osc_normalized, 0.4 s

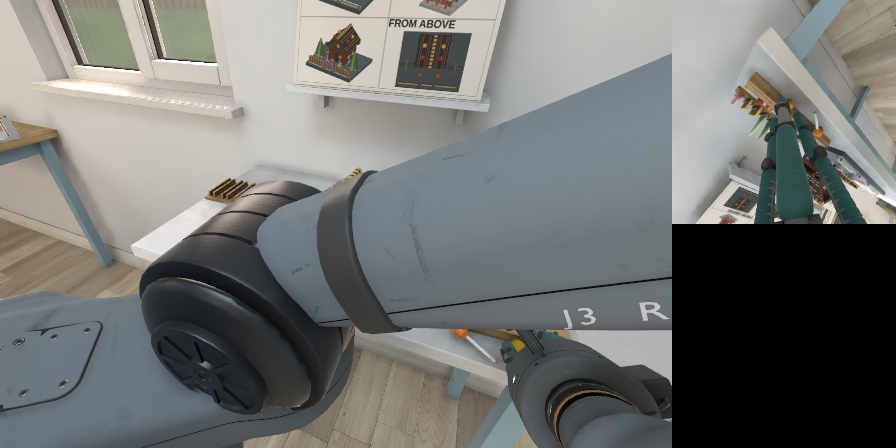R 398 -373 857, 81 -4 -59, -59 3 -81, 30. Base. Camera 48 -207 1248, 77 29 -56, 36 -93 1

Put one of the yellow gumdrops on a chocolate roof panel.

[0.087, -0.003, -0.064, 0.000, 0.000, 0.000, 0.53, 0.000, 0.000, 0.000]
